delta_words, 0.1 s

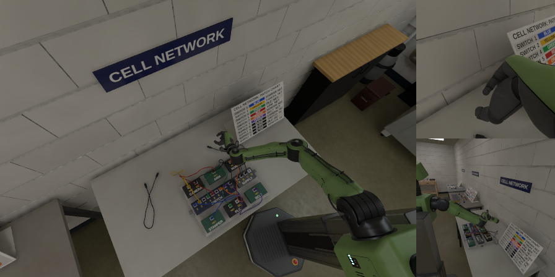R 76 1065 496, -60 74 31, 37 -9 93, 14, tips 15 26 124, 16 68 125, 6 44 75, -10 40 66. Base. Camera 2116, 2 91 42, 100 -2 0

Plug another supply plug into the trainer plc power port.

R down 26 tipaway 0 open 1t500500500i500500500m500500500r500500499 B500500500
